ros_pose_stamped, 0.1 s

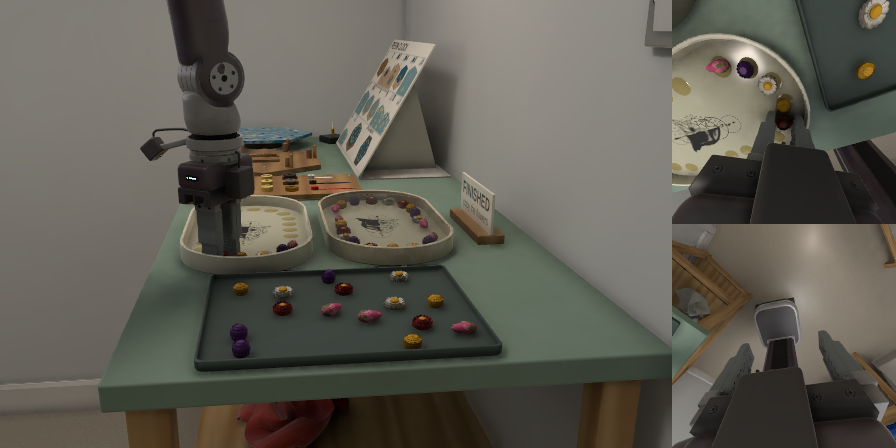R 333 -106 234, 0 0 -100, 0 -100 0, 94. L 198 482 21, 0 1 -100, -2 -100 -1, 25. Base. Camera 708 -193 304, -43 86 -28, 89 45 -1
right_pose: {position: {x: 0.3332, y: -0.1057, z: 0.2342}, orientation: {x: 1.000, y: 0.000, z: -0.001, w: 0.001}}
right_gripper: {position: 0.0940}
left_pose: {position: {x: 0.1985, y: 0.4816, z: 0.0207}, orientation: {x: -1.000, y: 0.008, z: 0.001, w: 0.003}}
left_gripper: {position: 0.0253}
base: {forward: 0.0000, left: 0.0000, turn_left: 0.000}

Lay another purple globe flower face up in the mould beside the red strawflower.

right_pose: {position: {x: 0.3332, y: -0.1059, z: 0.2342}, orientation: {x: 1.000, y: 0.000, z: -0.001, w: 0.000}}
left_pose: {position: {x: 0.1985, y: 0.4804, z: 0.0406}, orientation: {x: -1.000, y: 0.012, z: -0.002, w: 0.006}}
